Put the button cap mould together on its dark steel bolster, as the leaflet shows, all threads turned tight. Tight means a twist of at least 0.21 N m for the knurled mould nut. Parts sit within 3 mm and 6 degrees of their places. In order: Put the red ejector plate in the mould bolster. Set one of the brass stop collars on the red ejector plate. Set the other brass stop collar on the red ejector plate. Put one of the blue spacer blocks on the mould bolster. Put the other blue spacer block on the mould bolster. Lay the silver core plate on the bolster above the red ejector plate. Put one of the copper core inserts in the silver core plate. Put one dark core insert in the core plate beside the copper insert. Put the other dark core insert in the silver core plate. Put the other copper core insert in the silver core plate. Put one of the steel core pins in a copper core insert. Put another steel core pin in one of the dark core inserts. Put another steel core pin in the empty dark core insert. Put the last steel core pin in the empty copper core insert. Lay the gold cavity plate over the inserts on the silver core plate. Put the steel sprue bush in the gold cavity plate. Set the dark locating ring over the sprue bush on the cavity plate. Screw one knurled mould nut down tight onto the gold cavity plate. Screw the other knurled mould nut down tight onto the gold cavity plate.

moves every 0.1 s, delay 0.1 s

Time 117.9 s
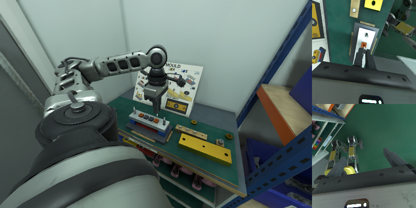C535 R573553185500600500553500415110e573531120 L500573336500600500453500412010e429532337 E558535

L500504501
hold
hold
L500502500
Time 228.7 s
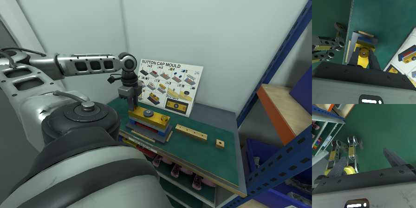C535 R573553185500600500553500415110e573531120 L473580351500600500549500587027e410522315 E558535

L500500500500559500500
L500500500500559500500
L500500500500558500500e500505501
L500500500500558500500
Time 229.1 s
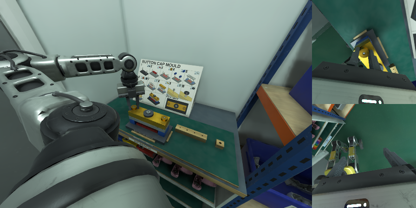C535 R573553185500600500553500415110e573531120 L473580351500600500598500519027e410523315 E558535

L500500500500558500500
L500500500500558500500e500506501
L500500500500558500500
L500500500500558500500
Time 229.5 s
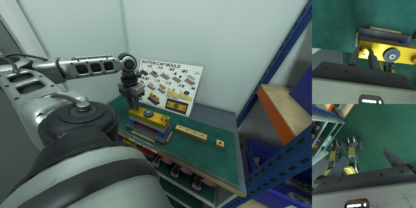C535 R573553185500600500553500415110e573531120 L473580351500600500578500438027e410526316 E558535

L500500500500558501500
L500500500500559501500e501504502
L500500500500559500500
L500500500500558500500
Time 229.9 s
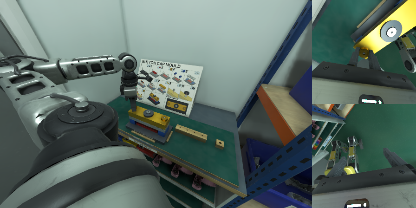C535 R573553185500600500553500415110e573530120 L473580351500600500503500400027e410526316 E558535

L500500500500558500500e500505501
L500500500500558500500
L500500500500554500500
L500500500500534500500
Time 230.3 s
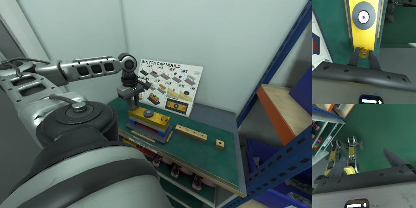C535 R573553185500600500553500415110e573531120 L473580351500600500427500432027e410528316 E558535

L500500501500513500500
hold
hold
L500500500500522500500
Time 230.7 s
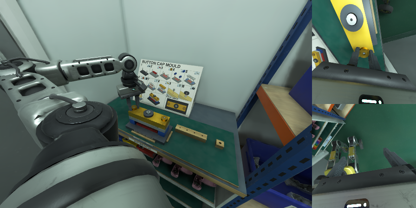C535 R573553185500600500553500415110e573531120 L473580351500600500415500447027e410528316 E558535

L500500500500544500500e499505500
L500500501500552500500
L500500501500550500500
L500500500500533500500
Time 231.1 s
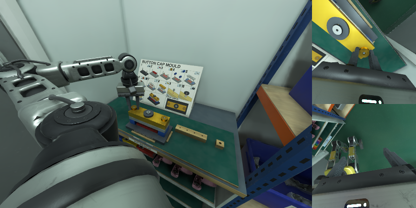C535 R573553185500600500553500415110e573531120 L473580352500600500400500502029e410530316 E558535

hold
L500500499500504500500
hold
hold
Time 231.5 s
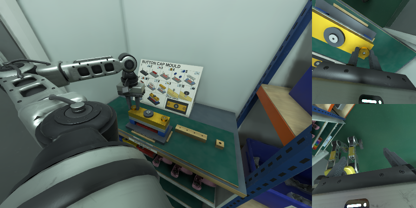C535 R573553185500600500553500415110e573531120 L473580352500600500402500522029e410529316 E558535

L500500500500500500510
hold
hold
L500500500
L500498500
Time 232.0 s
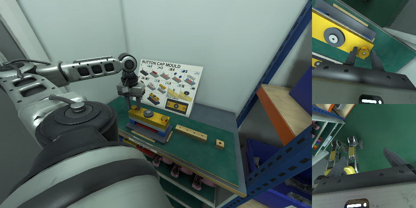C535 R573553185500600500553500415110e573531120 L473580352500600500402500522039e410529316 E558535

L499486499
L498471496
L492456485e495494491
L486449473500500500540e490482479
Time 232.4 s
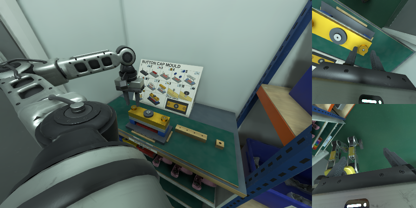C535 R573553185500600500553500415110e573531120 L472572350500600500402500522039e410529316 E558535

L484457469500500500540e488475471
L486471473500501500540e491476471
L492486485499501501533e494483481
L497496495499500500500
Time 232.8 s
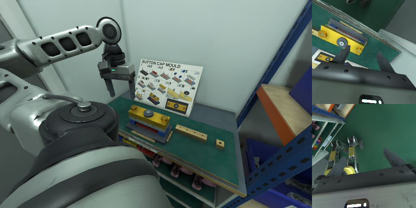C535 R573553185500600500553500415110e573531120 L466555339500600501403500522094e405521306 E558535

hold
hold
hold
hold
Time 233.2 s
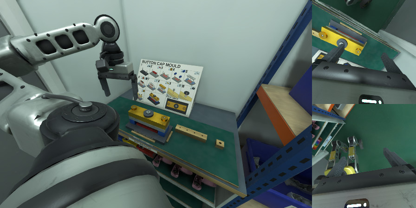C535 R573553185500600500553500415110e573531120 L466555338500600500403500522110e405519304 E558535

hold
hold
hold
hold
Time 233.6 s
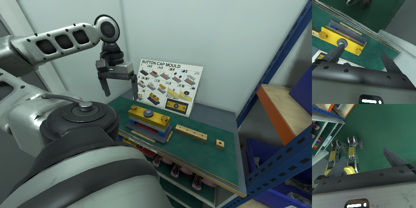C535 R573553185500600500553500415110e573531120 L466555338500600500402500522110e405519304 E558535

hold
hold
hold
hold
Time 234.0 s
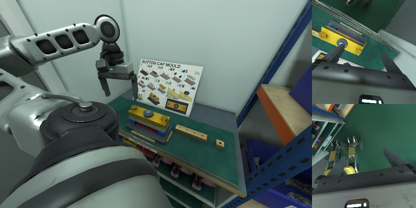C535 R573553185500600500553500415110e573531120 L466555338500600500402500522110e405519304 E558535

done
